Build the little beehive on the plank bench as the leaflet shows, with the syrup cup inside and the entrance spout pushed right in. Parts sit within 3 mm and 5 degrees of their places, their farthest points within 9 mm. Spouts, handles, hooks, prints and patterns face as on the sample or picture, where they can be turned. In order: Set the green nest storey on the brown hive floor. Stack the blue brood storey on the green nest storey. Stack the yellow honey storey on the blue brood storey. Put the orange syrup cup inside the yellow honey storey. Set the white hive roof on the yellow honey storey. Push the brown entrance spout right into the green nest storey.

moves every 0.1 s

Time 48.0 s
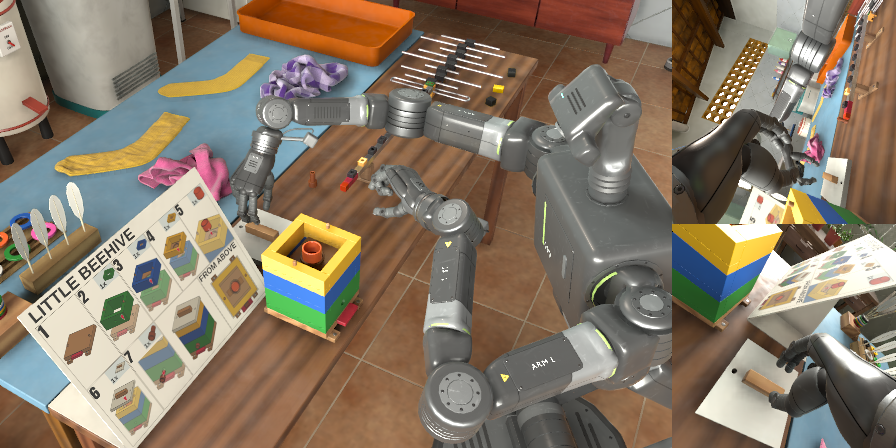C542 R457740529500600500452500412036t515521625i524572625m506572625r490540566l478539560e540701570 L521705500432563539503555416034t515478624i524429626m507429626r490460566l478461560e543705385

L520519510509503518500e506552506
L518524508509503518500e512560505
R501499499 L515525507509503519500e520562502
R502504500 L511527504509503518500e528563498
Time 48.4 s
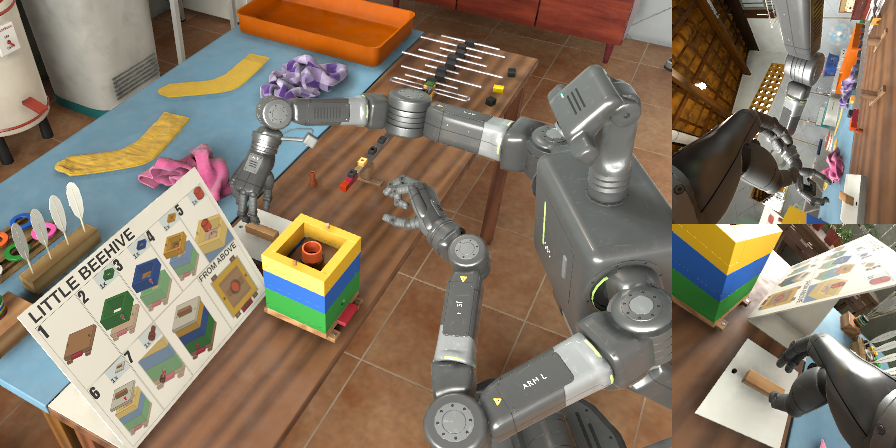C542 R457740529500600500452500412036t515521625i524572625m506572625r490540566l478539560e540701570 L528714504422539549484563424034t515478624i524429626m507429626r490460566l478461560e548727387

R502511500 L508529503509503518500e535563497
R501518500 L506530501509503518500
R501520499t500504500i500497500m500498500 L505530501509503519500
R501519499t500506500i500495500m500495500 L504530500508503517500
